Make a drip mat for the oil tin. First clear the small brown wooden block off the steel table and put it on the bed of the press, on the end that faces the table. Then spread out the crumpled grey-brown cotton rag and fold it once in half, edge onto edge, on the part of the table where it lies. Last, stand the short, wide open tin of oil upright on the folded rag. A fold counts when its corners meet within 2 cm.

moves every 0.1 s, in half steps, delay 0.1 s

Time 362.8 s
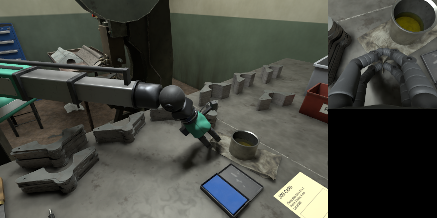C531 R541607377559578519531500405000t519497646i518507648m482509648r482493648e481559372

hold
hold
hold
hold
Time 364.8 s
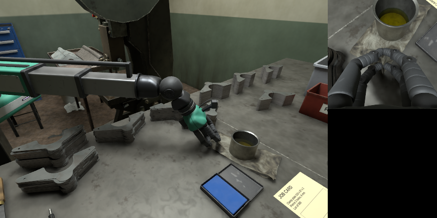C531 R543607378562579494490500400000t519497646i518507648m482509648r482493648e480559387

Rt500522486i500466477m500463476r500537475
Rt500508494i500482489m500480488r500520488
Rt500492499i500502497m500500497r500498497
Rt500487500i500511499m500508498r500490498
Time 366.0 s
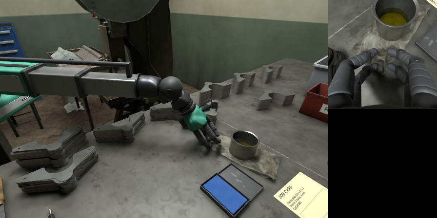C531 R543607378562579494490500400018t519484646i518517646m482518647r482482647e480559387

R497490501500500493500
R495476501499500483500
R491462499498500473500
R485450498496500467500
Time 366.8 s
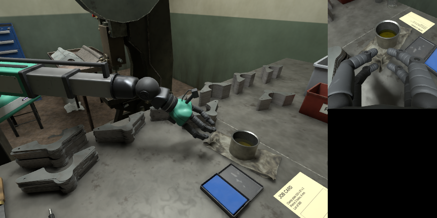C531 R533592375584553492490500400018t519483646i518517646m482517647r482483647e453559385

R431468472499500483500
R454480479498500487500
R477490491
R492496498
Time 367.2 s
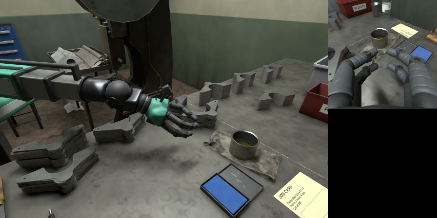C531 R519585369590542492491500400018t519483646i518517646m482517647r482483647e439559382

hold
hold
R493490496500502496500t500491500i500508500m500508500r500492500
R485478491499504490500t500482500i500517500m500517500r500483500
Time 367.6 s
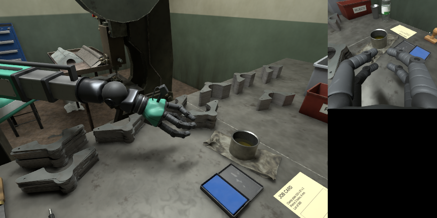C531 R519585369591541491490500400018t519483646i518517646m482518647r482483647e438559381

R476468485498506485500t500476500i500524500m500524500r500476500
R473462483497506482500i500519500r500481500
R476468485499506483500
R483476490498504487500t500497500
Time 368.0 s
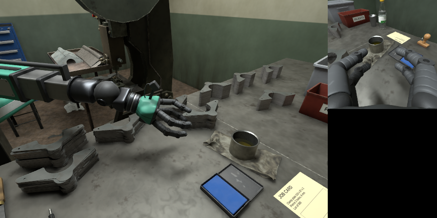C531 R514578366594530487486500401065t519459647i518540647m482540647r482460647e431559381

hold
R498496499
hold
hold
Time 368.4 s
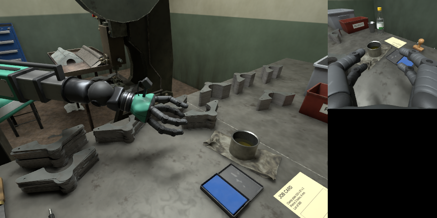C531 R512575365595526486485500401069t519457647i518543646m482542647r482457647e429559381

hold
hold
hold
R502500501
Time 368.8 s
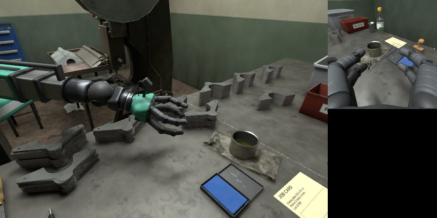C531 R512575365595526486485500401069t519457647i518543646m482542647r482457647e430559381

hold
hold
hold
hold
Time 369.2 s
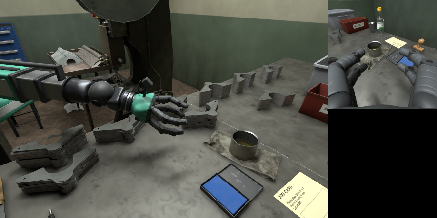C531 R512575365595526486485500401069t519457647i518543646m482542647r482457647e430559381

hold
hold
hold
hold
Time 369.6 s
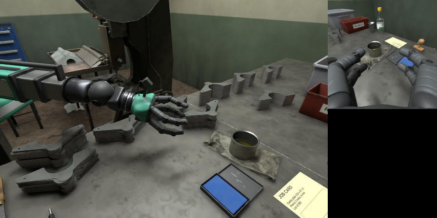C531 R512575365595526486485500401069t519457647i518543646m482542647r482457647e430559381

hold
hold
hold
hold
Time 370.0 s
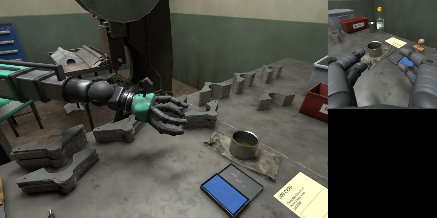C531 R512575365595526486485500401069t519457647i518543646m482542647r482457647e430559381

hold
hold
hold
hold
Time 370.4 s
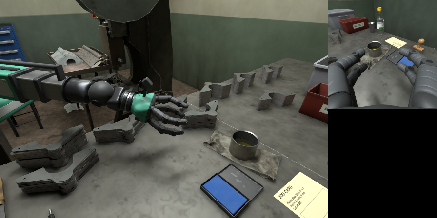C531 R512575365595526486485500401069t519457647i518543646m482542647r482457647e430559381

done
